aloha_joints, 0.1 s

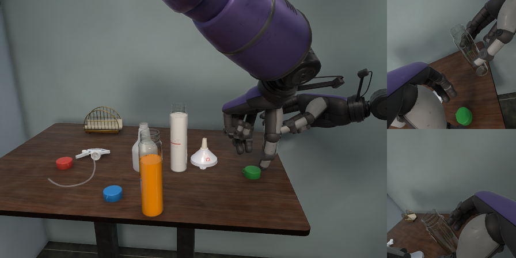R joints -8 8 -20 118 1 -34 77, 686 -78 116, 46 78 -42, 87 -50 0, 87, tips 26 25 218, 41 138 219, 12 138 220, -17 70 116, -38 68 104. L joints 88 34 -119 120 27 -59 92, 630 107 76, 1 -1 -100, -93 36 -2, 81, tips 26 -29 218, 41 -136 220, 11 -136 219, -17 -70 109, -38 -69 98. Torso joints 491. Camera 172 771 451, 69 -63 -36, -67 -74 2
[1.535, 0.586, -2.074, 2.101, 0.465, -1.038, 1.606, 0.48, 0.026, -0.029, 0.218, 0.041, -0.136, 0.220, 0.011, -0.136, 0.219, -0.017, -0.070, 0.109, -0.038, -0.069, 0.098, -0.135, 0.144, -0.343, 2.052, 0.022, -0.601, 1.350, 0.52, 0.026, 0.025, 0.218, 0.041, 0.138, 0.219, 0.012, 0.138, 0.220, -0.017, 0.070, 0.116, -0.038, 0.068, 0.104, 0.491]

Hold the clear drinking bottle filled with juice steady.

[1.652, 0.638, -2.082, 2.145, 0.587, -0.964, 1.484, 0.51, 0.026, -0.026, 0.217, 0.041, -0.138, 0.220, 0.011, -0.138, 0.219, -0.017, -0.070, 0.113, -0.038, -0.069, 0.101, -0.146, 0.199, -0.351, 2.079, 0.012, -0.598, 1.407, 0.52, 0.027, 0.025, 0.218, 0.041, 0.138, 0.219, 0.012, 0.139, 0.220, -0.017, 0.070, 0.116, -0.037, 0.068, 0.103, 0.491]
